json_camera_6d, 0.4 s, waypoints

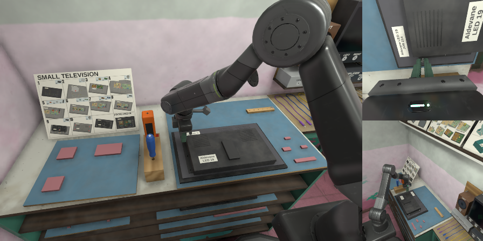R 9 75 770, 0 75 66, 16 65 -74, 8. Base. Camera 637, 0 -75 -66
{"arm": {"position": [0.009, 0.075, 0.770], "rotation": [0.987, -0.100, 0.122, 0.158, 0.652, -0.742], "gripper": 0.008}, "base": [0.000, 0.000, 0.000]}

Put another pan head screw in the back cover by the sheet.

{"arm": {"position": [0.010, 0.080, 0.775], "rotation": [0.987, -0.101, 0.122, 0.158, 0.654, -0.740], "gripper": 0.000}, "base": [0.000, 0.000, 0.000]}
